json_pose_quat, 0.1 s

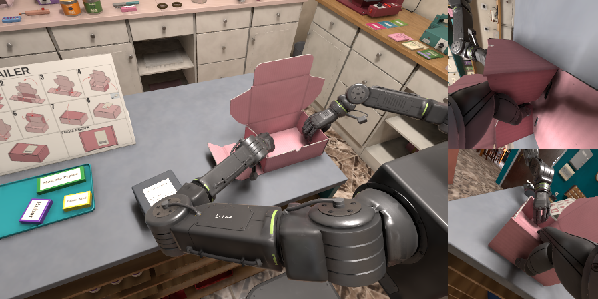R 475 -135 30, 0 10 -99, 6 99 10, 10, tips 14 33 103, 18 55 104, 3 56 105, -10 57 102, -23 58 92. L 506 76 23, 68 0 -73, 0 100 0, 0, tips 13 -35 103, 18 -45 105, 3 -42 105, -11 -39 102, -23 -39 92. Base. Camera 3 441 685, 60 -28 -75, -37 -93 5
{"right": {"position": [0.475, -0.135, 0.030], "rotation": [0.000, 0.031, 0.998, 0.051], "gripper": 0.010, "thumb": [0.014, 0.033, 0.103], "index": [0.018, 0.055, 0.104], "middle": [0.003, 0.056, 0.105], "ring": [-0.010, 0.057, 0.102], "little": [-0.023, 0.058, 0.092]}, "left": {"position": [0.506, 0.076, 0.023], "rotation": [0.365, -0.002, 0.931, -0.001], "gripper": 0.000, "thumb": [0.013, -0.035, 0.103], "index": [0.018, -0.045, 0.105], "middle": [0.003, -0.042, 0.105], "ring": [-0.011, -0.039, 0.102], "little": [-0.023, -0.039, 0.092]}, "base": [0.000, 0.000, 0.000]}

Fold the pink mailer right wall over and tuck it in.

{"right": {"position": [0.477, -0.136, 0.036], "rotation": [0.001, 0.043, 0.997, 0.068], "gripper": 0.000, "thumb": [0.019, 0.068, 0.080], "index": [0.017, 0.039, 0.098], "middle": [0.004, 0.049, 0.102], "ring": [-0.010, 0.052, 0.101], "little": [-0.023, 0.055, 0.092]}, "left": {"position": [0.509, 0.078, 0.012], "rotation": [0.388, -0.006, 0.922, -0.001], "thumb": [0.020, -0.072, 0.075], "index": [0.016, -0.021, 0.092], "middle": [0.004, -0.032, 0.099], "ring": [-0.010, -0.034, 0.099], "little": [-0.024, -0.039, 0.092]}}
